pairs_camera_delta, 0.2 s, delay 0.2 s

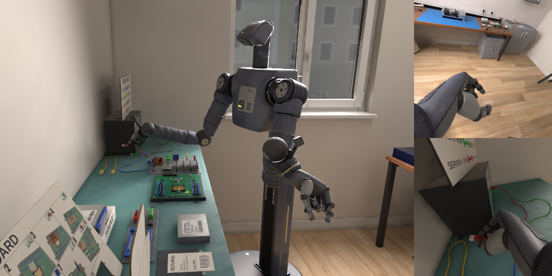R -451 35 1824, -74 61 27, 14 -25 96, 1, tips 14 34 124, 16 56 126, 6 45 63, -10 43 56, -22 42 51. L 300 208 845, -3 85 -52, -97 -16 -20, 17, tips 15 -24 124, 15 -69 125, 6 -43 74, -9 -40 65, -22 -39 59. Base. Camera 577, 1 -97 -25

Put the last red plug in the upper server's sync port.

R: position x=+72 y=-44 z=+3 rotation rx=-0.1 ry=-2.4 rz=-0.7 grip=-1 thumb thumb_x=+5 thumb_y=+34 thumb_z=-16 index index_x=+7 index_y=-35 index_z=-19 ring ring_x=+0 ring_y=-1 ring_z=+0 little little_x=+0 little_y=+0 little_z=+0 | L: position x=+0 y=+0 z=+0 grip=-1 thumb thumb_x=+0 thumb_y=+0 thumb_z=+0 index index_x=+0 index_y=+0 index_z=+0 middle middle_x=+0 middle_y=+0 middle_z=+0 ring ring_x=+0 ring_y=+0 ring_z=-1 little little_x=+0 little_y=+0 little_z=+0 | base forward=+0 left=+0 turn_left=+0.0
